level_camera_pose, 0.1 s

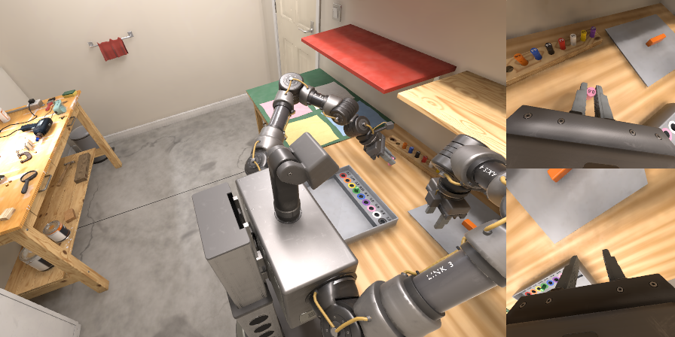R 434 713 434, 0 100 0, -1 0 -100, 44. L 441 771 748, 67 70 -26, -37 0 -93, 14. Base. Camera 860, -11 70 71, 99 16 0
R609678358500600500499500400044 L610693437567570474463500407014 B500500500

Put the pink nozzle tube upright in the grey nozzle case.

L606692429562569463449500414010
